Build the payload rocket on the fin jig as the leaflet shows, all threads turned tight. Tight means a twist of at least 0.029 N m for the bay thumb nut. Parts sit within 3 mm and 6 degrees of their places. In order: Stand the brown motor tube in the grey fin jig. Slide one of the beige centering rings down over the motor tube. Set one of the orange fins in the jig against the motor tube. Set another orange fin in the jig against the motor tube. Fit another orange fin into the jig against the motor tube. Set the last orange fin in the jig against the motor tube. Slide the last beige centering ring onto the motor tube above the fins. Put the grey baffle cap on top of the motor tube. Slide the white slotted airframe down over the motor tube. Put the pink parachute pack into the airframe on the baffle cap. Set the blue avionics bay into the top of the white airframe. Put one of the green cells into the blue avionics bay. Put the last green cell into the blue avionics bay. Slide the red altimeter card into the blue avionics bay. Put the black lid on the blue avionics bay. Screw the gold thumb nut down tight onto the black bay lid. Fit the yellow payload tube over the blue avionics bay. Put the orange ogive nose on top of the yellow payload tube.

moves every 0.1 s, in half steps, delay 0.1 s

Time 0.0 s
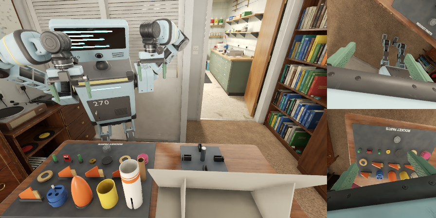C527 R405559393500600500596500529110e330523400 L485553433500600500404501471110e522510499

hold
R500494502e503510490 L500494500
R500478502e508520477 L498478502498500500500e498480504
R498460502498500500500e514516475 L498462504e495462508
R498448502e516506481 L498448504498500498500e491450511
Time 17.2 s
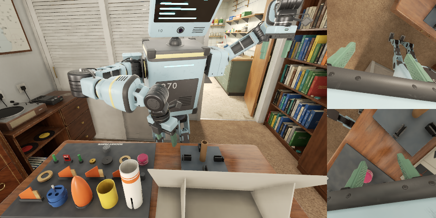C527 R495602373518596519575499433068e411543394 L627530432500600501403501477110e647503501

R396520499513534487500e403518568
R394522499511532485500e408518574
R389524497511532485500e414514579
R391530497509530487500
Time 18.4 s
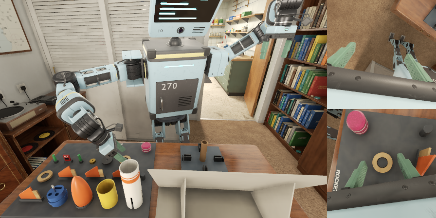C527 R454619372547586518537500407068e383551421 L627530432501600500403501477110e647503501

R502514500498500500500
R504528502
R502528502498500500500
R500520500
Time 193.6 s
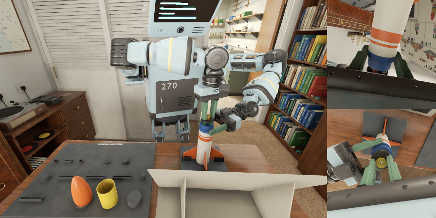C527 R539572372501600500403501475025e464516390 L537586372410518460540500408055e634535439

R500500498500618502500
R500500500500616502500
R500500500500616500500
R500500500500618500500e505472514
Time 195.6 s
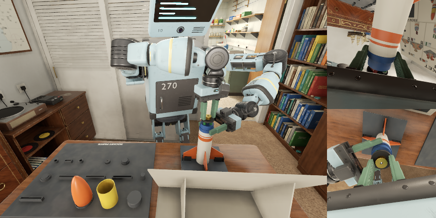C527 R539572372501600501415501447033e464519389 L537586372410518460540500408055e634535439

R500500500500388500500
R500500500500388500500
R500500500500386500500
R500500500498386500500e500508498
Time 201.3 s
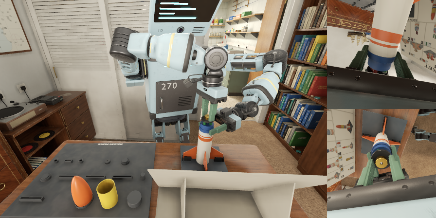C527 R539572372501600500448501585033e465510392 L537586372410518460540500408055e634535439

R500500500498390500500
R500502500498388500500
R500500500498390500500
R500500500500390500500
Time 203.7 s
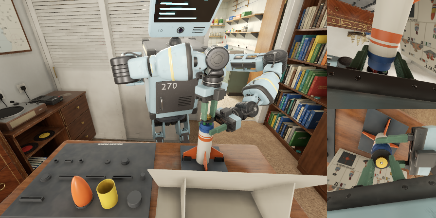C527 R539572372500600499573500568033e464530386 L537586372410518460540500408055e634535439

R500500500
R500500500500496500500
hold
hold
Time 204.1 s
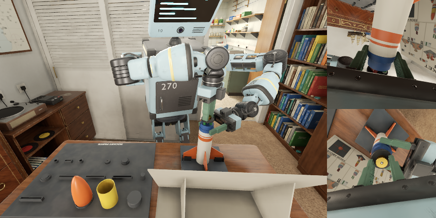C527 R539572372500600499565500576030e464530386 L537586372410518460540500408055e634535439

R500502500500500500497
hold
R500500500500500500497
hold
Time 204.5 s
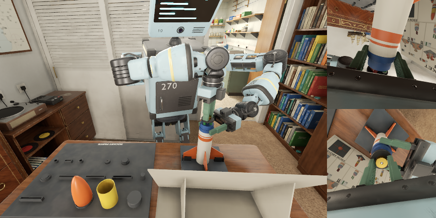C527 R539572372501600499565500576025e464530386 L537586372410518460540500408055e634535438

R500500500500502500497
hold
R500500500500500500500
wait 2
R500500498500548500500
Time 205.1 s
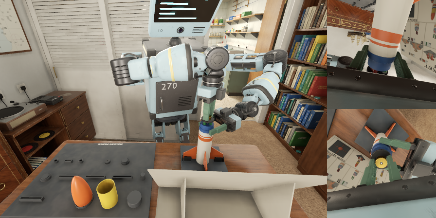C527 R539572372501600499566500575025e464530386 L537586372410518460540500408055e634535439

R500500498500594500500
R500500500500612500500
R500500500502614500500e498484504
R500500500502616500500
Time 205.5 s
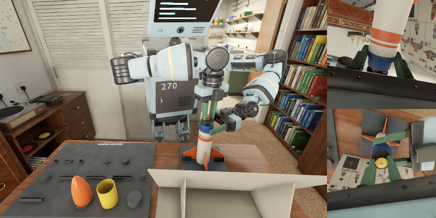C527 R539573372500600499598500520025e464528386 L537586372410518460540500408055e634535439

R500500498500616500500
R500500500500616500500
R500500500500616500500
R500500500500616500500
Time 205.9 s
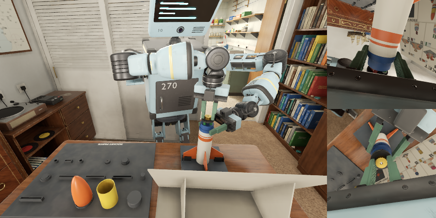C527 R539573372500600500579500439025e464526387 L537586372410518460540500408055e634535439

R500500500502616500500
R500500500502614500500e500482504
R500500498500614500500
R500500498500616500500
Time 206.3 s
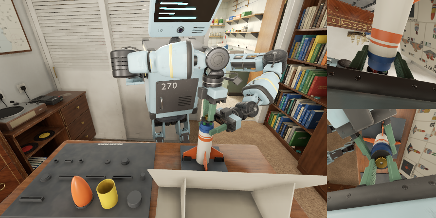C527 R539573372500600500517500401025e464524387 L537586372410518460540500408055e634535439

R500500498500616500500
R500500498502616500500
R500500500502616500500
R500500500500616502500e501478508
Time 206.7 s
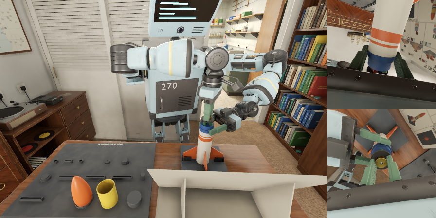C527 R539573372501600501429501430025e464520388 L537586372410518460540500408055e634535439

R500498500500616502500
R500498498500616500500
R500498498500616500500
R500498500502616500500
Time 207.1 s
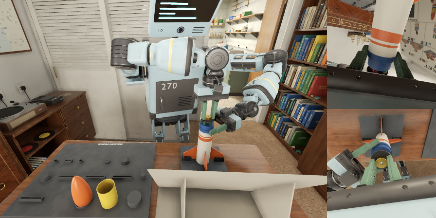C527 R539573372501600500400501508025e464515390 L537586372410518461540500408055e634535438

R500500500500616500500
R500500500500616500500e505472512
R500500500502606500500
R502500500502568500500
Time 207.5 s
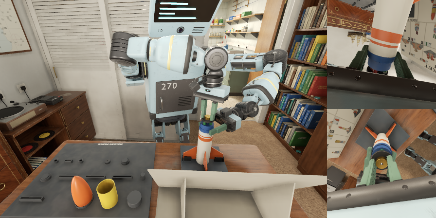C527 R539573372501600500440501580025e465511392 L537586372410518461540500408055e634535438

hold
hold
R500500500498500500497
hold
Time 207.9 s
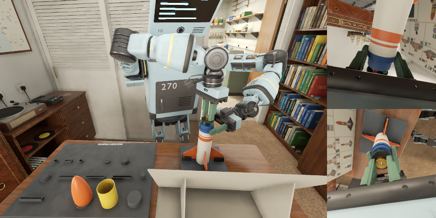C527 R539573372501600500457500590023e465510392 L537586372410517460540500408055e634535439

hold
R500500500500500500513 L500500500500500500521
hold
hold
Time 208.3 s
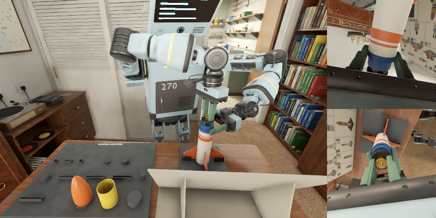C527 R539573372500600500458501591036e465510392 L537586372410518460540500408069e634535439

hold
hold
hold
R498484498500498500500 L510498505
R494470497500498500540 L525496510
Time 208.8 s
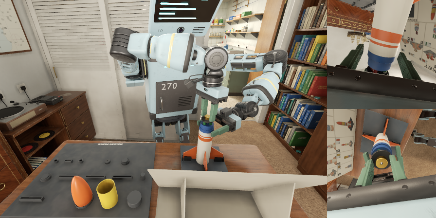C527 R539571372500600500457501590036e465509393 L538586373410518460540500408076e635535439

R477470490500498500540 L542492519
R458484479500496500537 L556490525
R433504466500494500500 L569488530
R412524457500494500500 L575486532
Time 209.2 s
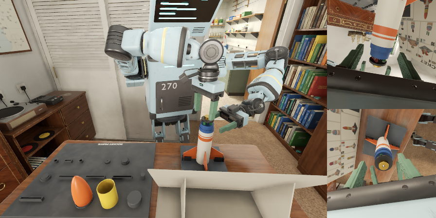C527 R531568368501600499454501589078e457508392 L550584378410517460541500409076e641530447

R400536452502494500500 L571486530e524468548
R397538450500492500500 L560488525
R397538450500492500500 L542490519
R395540451500492502500 L527496512
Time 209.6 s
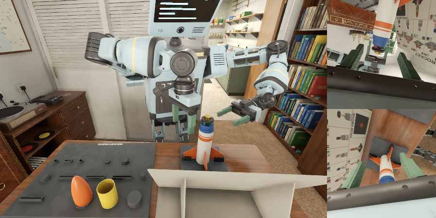C527 R509576357501600500450501586078e439514391 L562581383410518460541500409076e646525457

R393542449500492502500 L512498505
R395540449500492500500e437524509 L504500502
R395540449500492500500
R395538449498490502500
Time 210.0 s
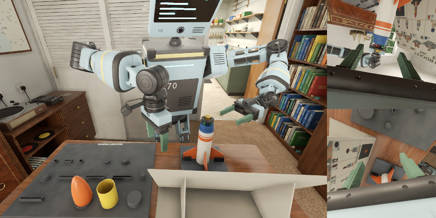C527 R489583348501600500445500584078e428519392 L564581384410518460540500408076e646525458

R395540449500492502500
R395540449500492500500
R397540450500492500500
R400544452498494502500
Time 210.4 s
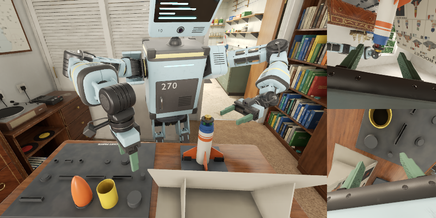C527 R463593335501600501439500579078e415527395 L564581384410518460540500408076e646524458

R418550461498494502500
R444556473
R469550485500498500500
R490536495500498500500
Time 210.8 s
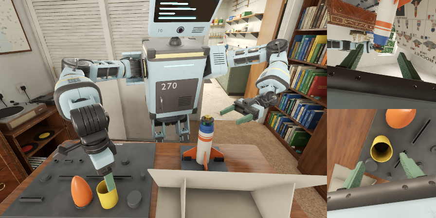C527 R451603329500600500437500578078e413533395 L564581384410518460540500408076e646524458

R500518500
hold
hold
R500514500e502498500
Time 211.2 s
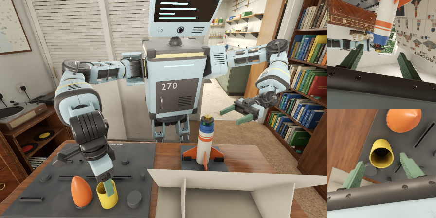C527 R450606329500600500436500577078e413535394 L564581384410518460540500408076e646524458

R500526500
R498536500
R498540500
R498536500
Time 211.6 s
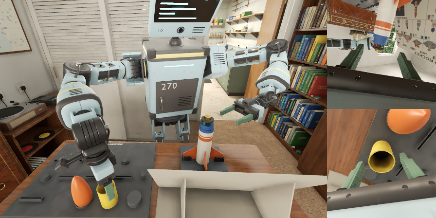C527 R450614329500600500436500577078e414538393 L564581384410518460540500408076e646524458

R500522500498500500500
hold
R500502500
hold
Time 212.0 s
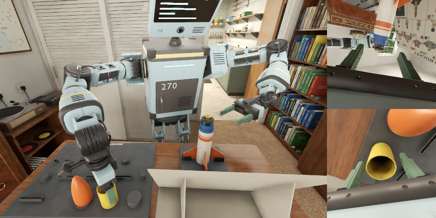C527 R450616329500600500436500577078e414539393 L564581384410518460540500408076e646524458

R500500500500500500471
hold
hold
hold
hold
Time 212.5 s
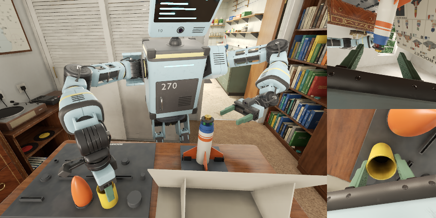C527 R450616329500600500436500577055e414539393 L564581384410518460540500408076e646524458

hold
R500500500500500500492
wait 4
R500496500
R500492500
R500488500
R500486500
R502476500
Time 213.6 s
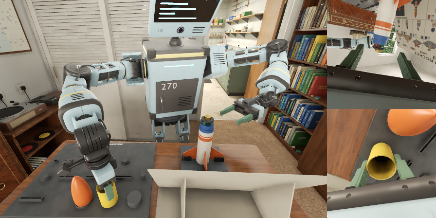C527 R450615329500600499436500577055e414538394 L564581384410518460540500408076e646524458

R504464502502498500500
R515444507502496500500
R529426514502494500500
R552414524500494498500
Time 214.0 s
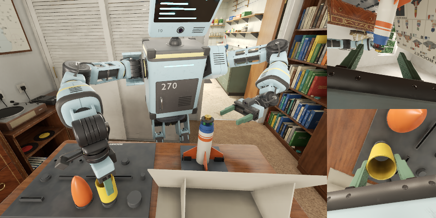C527 R451607329500600500435500576055e413535394 L564581384410518460540500408076e646525458

R569416532502492498500 L500500500
R584424539502492500500e526454498
R592434542502492500500e534456495
R596440546502492498500e538462493
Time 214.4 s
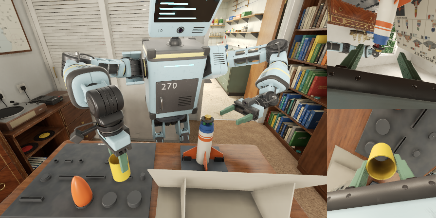C527 R467588337500600501431500572055e418523394 L564581384410518460540500408076e646524458

R598446548504492498500
R600446548502490498500
R600446548502490498500
R600446548502490498500
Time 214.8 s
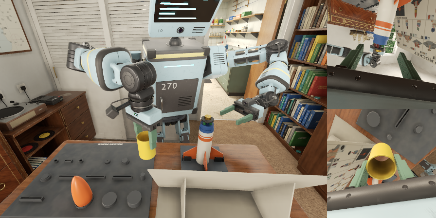C527 R489576347502600502426500567055e428517393 L564581384410518460540500408076e646525458

R600446546502490498500
R598446546502492498500
R598448548504492498500e572468502
R598446548502492498500
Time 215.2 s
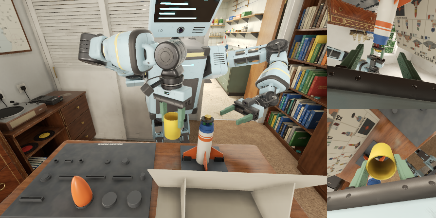C527 R510564358502600504422500562055e443510392 L564581384410518460540500408076e646525458

R598446546502492498500
R592454544502492498500
R584466539502494498500
R565490531502496498500
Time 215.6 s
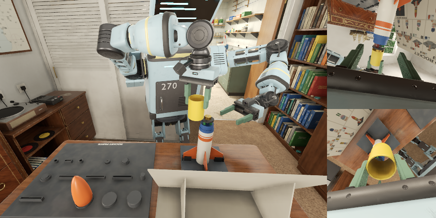C527 R528554367503600505418500558055e456506393 L564581384410518460540500408076e646525458

R544514520500496500500
R523528510500496500500
R508530503
R500520500
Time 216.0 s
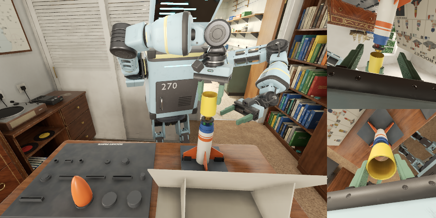C527 R539556371503600506416500555055e464507394 L564581384410518460540500408076e646525458

hold
R500500500
hold
R500502500
R500512502
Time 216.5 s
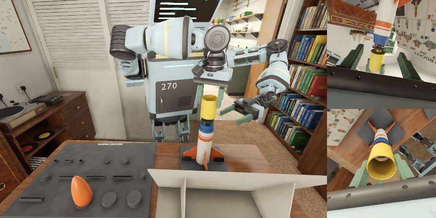C527 R539558371503600506416500555055e464508393 L564581384410518460540500408076e646524458

R502522502
R502528502
R500528500
R500520498
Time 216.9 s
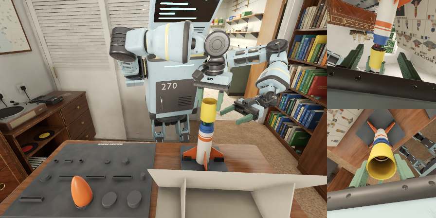C527 R539563372503600506416500555055e464510392 L564581384410518460540500408076e646525458

R500514498
R498510500
R498508500
R500504500
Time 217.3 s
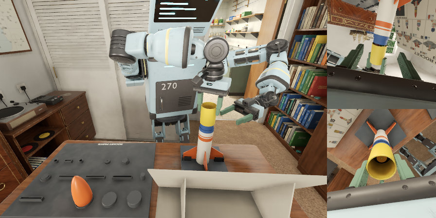C527 R539566372503600506416500555055e463511392 L564581384410518460540500408076e646524458

R502502502
hold
R502500504
hold
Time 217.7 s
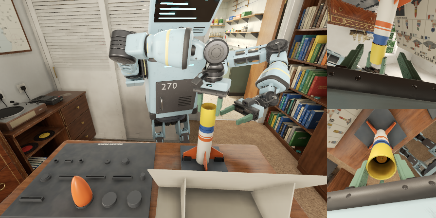C527 R539567372503600506416500555055e464511392 L564581384410518460540500408076e646524458

R502502502
R502504500498500500500
R500506500496500500500
R500504502494500502500
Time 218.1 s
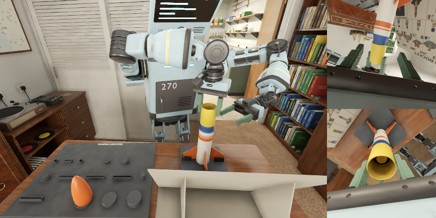C527 R539567372503600505416500555055e464511392 L564581384410518460540500408076e646525458

R500504502494500504500
R502504502494500504500
R500506502494500504500
R500504500
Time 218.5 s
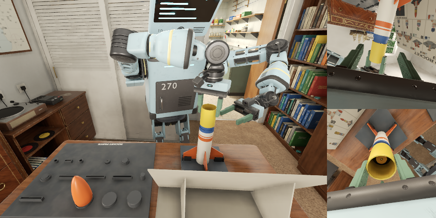C527 R540568372501600501416500555055e465510392 L564581384410518460540500408076e646524458

hold
hold
hold
R500506500
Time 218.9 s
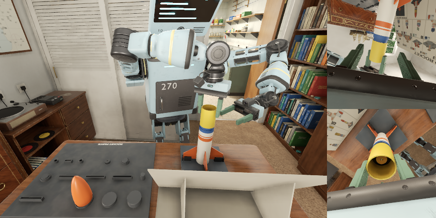C527 R540569372500600499416500555055e465510393 L564581384410518460540500408076e646525458

R500512500
R500514500
R500512500
hold
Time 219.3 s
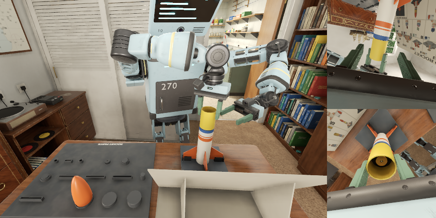C527 R540571372500600499416500555055e465511392 L564581384410518460540500408076e646525458

hold
hold
R500502500500500500515
hold
hold
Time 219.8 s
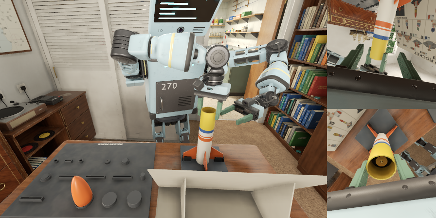C527 R539571372500600499416500555063e465511392 L564581384410518460540500408076e646525458

hold
R500500500
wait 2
R500484500
R500466500
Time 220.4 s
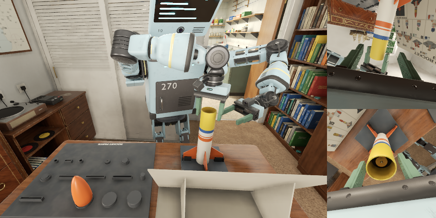C527 R539571372500600499416500555070e465511392 L564581384410518460540500408076e646525458

R494446499
R483438493500498500506
R461448485e469474509
R438470475
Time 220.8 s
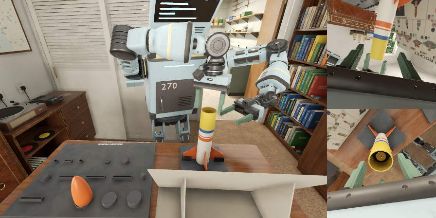C527 R537560372500600499416500554076e462506394 L564581384410517460540500408076e646524458

R411498463
R396518459
R388528457500498500500
R388532457
